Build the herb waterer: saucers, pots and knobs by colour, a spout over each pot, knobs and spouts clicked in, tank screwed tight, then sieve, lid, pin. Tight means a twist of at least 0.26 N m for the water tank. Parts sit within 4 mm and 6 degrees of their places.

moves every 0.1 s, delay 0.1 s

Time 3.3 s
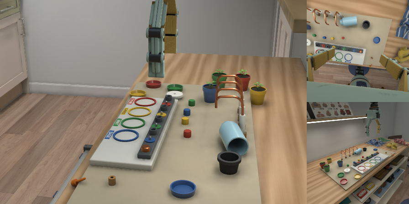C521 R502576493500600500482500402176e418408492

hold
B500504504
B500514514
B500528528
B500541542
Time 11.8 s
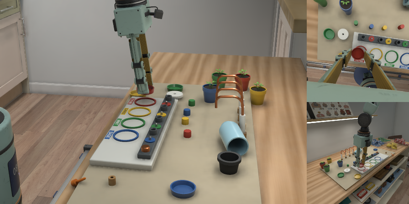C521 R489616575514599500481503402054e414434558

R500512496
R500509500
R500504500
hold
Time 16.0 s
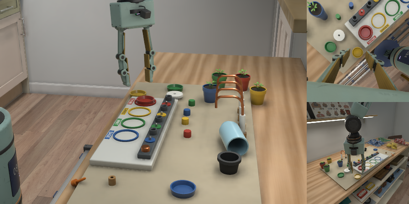C521 R483620597507599487412500453069e419439575

hold
hold
hold
hold
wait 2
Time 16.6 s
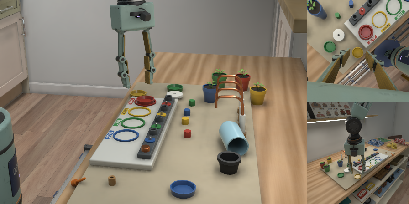C521 R483620598507599488412500452069e419439575

hold
R500509501
R500518501
R500520501
R499514500500500500480
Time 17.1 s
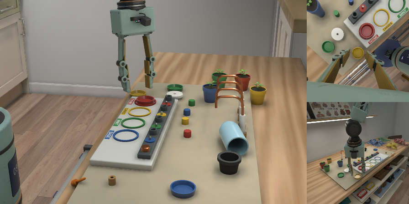C521 R483626598506599488412500453069e424441578

R500508500
hold
hold
R500500500
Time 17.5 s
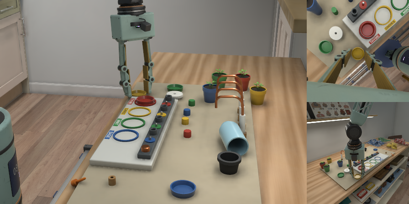C521 R483628598506599488412500452054e426442578

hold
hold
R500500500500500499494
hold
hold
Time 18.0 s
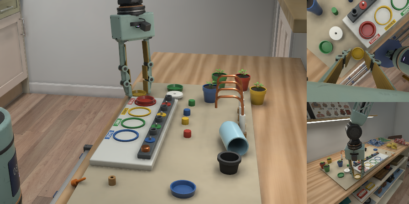C521 R483628598507599488412501453053e425442578

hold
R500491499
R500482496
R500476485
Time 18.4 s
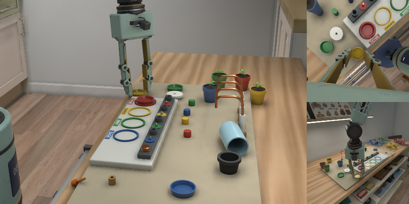C521 R483624597507599488412501452053e422440576

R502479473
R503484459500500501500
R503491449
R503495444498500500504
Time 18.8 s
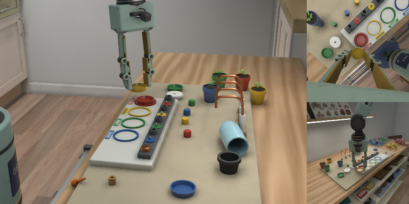C521 R484618585507599490412501452055e417437568

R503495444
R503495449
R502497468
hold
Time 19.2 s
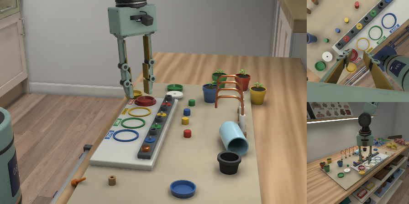C521 R485616563507599491412501452049e415435556

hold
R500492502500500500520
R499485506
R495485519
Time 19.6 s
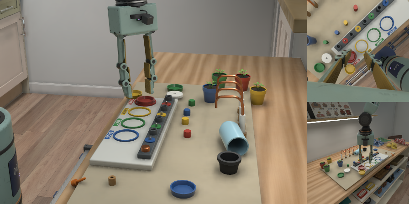C521 R485613563507599490412501452069e411433555

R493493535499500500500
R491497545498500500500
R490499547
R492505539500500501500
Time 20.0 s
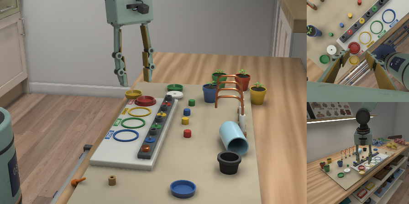C521 R482610577508599487412501452069e408433560

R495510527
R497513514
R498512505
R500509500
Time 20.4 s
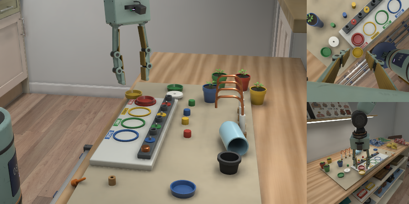C521 R480615587507599487412500452069e412435567

R501505500
hold
hold
hold
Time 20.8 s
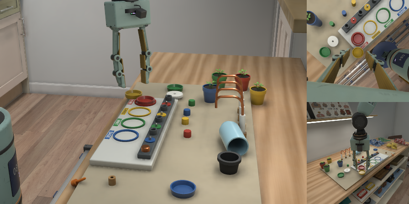C521 R480616587507599488412500452069e413435567

R499510500
R499518500
R500520501
R499514501500500500480
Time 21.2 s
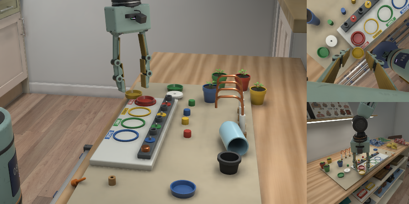C521 R480621587506599488412500452069e416437569

R500509501
R500504500
hold
R500500500
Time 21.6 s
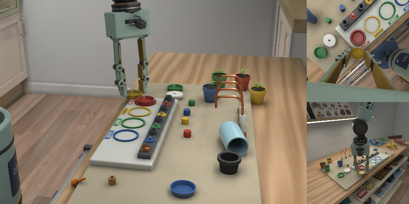C521 R480624587506599488412500452054e420438571

hold
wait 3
R500492498
R501485493
R503484481
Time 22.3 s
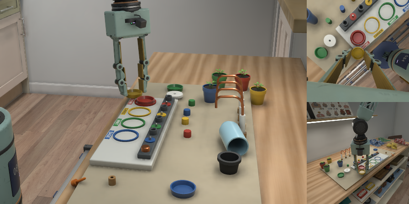C521 R480621586507599488412500452053e417437569

R506489468
R508492456
R509492450
R509493449498500499500
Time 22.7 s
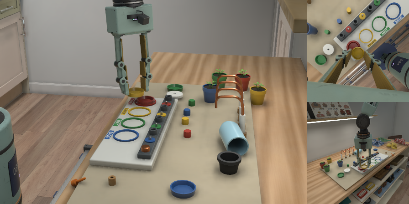C521 R482617572506599490412501452053e415435561

R508495453
R505501465
R504507477
R502511489
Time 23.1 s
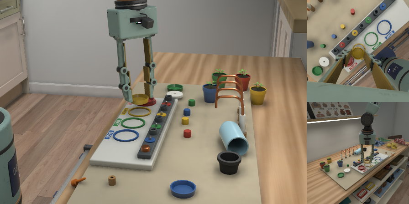C521 R485617554507599490412501452053e415435552

R500511497
R499508501
R500504501
hold
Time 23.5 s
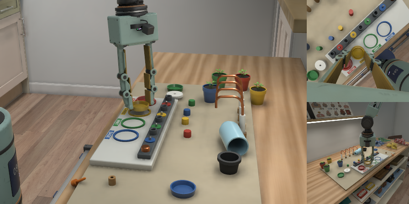C521 R485620554507599488412500452053e419436553

hold
hold
R500504500
R499507500
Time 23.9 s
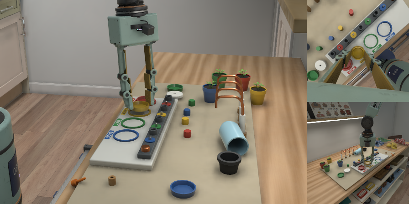C521 R486621554507599488412500452053e420436553

R500509500
R500507499
R500505499
hold
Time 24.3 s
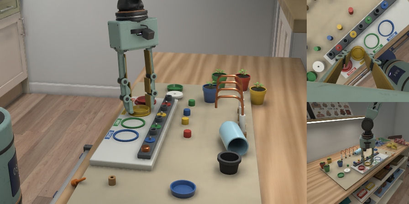C521 R486624554507599488412500452054e423437554

hold
hold
R500501501500500500511
hold
hold
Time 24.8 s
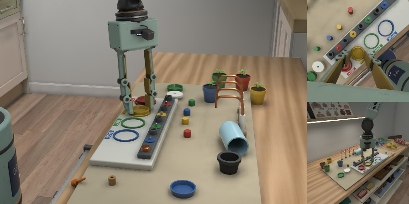C521 R486624554507599488412500452054e423437554

hold
hold
hold
R500495500
R501486501
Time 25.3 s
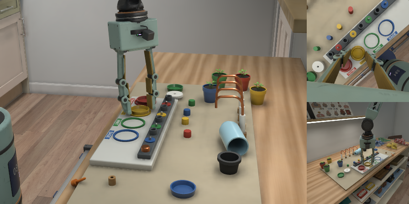C521 R486624554507599488412500452065e423437554

R503480507500500500504
R508479516
R514484528
R519492540
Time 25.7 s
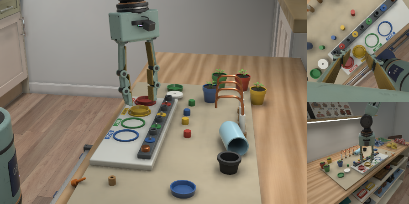C521 R488616558507599488412500452069e416435555

R523499547
R525501550
R525500550
R525501550
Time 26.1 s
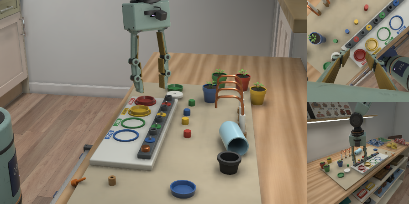C521 R497615577506599486412499452069e423439565

R524501550
R524501550
R523501548
R522501545
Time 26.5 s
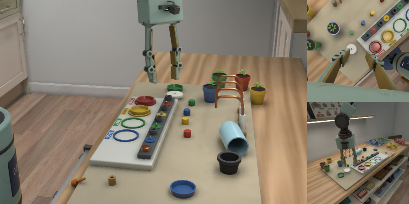C521 R507615598506599486412499452069e431444576

R519503537
R513508526
R508512515
R503513506
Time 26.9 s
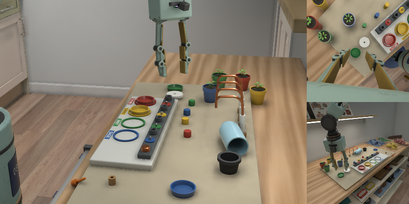C521 R514617611506599486412499452069e437449583

R501510501
R500506500
hold
hold
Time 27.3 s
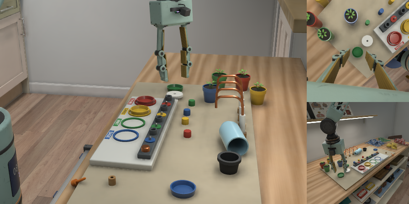C521 R514620612507599488412500452069e438450584

hold
R500509499
R500518499
R500521500
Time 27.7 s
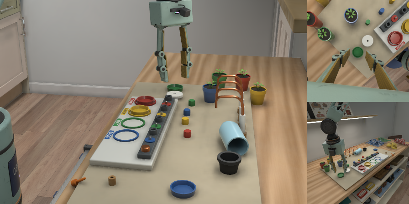C521 R514622612507599488412500452069e440451585

R500515500500500500480
R500508500
R501504500
hold
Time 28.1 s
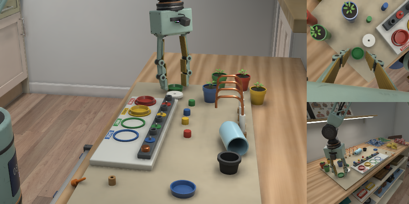C521 R514628612507599488412500452065e443453586

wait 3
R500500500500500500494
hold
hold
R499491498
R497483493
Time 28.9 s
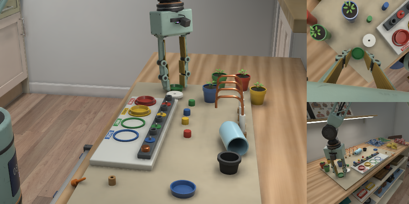C521 R514628612507599488412500452054e442452586

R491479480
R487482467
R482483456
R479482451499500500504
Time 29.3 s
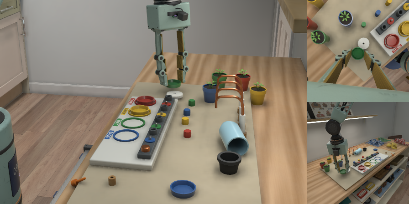C521 R511621605507599488412501452055e436448580

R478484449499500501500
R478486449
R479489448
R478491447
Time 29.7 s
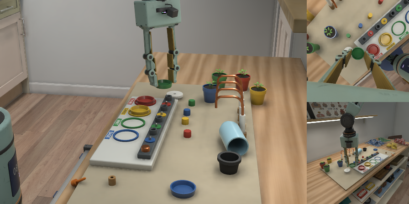C521 R501614581508599490413502452054e423438563

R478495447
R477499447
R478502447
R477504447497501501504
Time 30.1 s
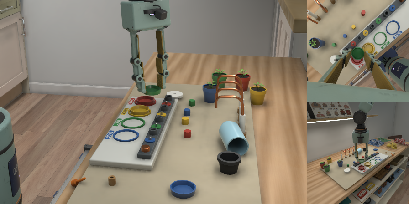C521 R492612559507599490413502452054e415434552

R478505448
R480506452
R485509463
R490513475
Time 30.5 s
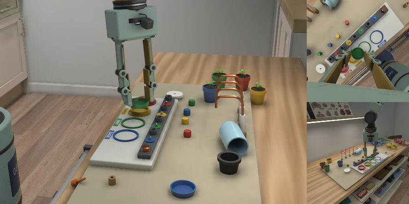C521 R484614541507599490412502452053e411433546

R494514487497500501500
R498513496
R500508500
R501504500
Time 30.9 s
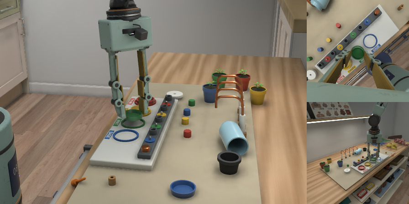C521 R481620534506599488412500452053e416434544

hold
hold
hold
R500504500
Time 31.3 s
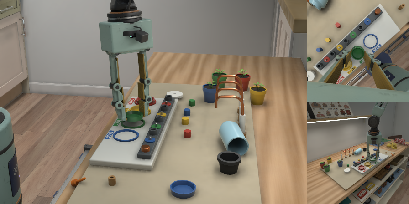C521 R482620534506599488412500452053e416435544

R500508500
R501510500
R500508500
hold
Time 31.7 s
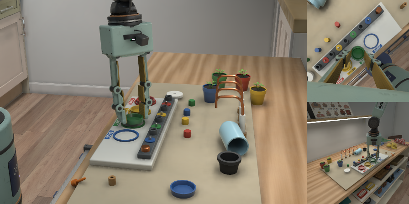C521 R482624534506599488412500452053e420436544

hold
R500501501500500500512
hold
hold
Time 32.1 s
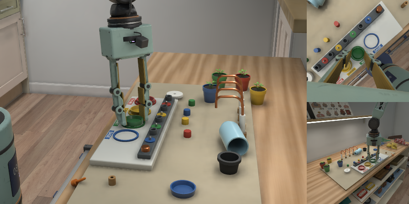C521 R482624534507599488412500452053e420436544

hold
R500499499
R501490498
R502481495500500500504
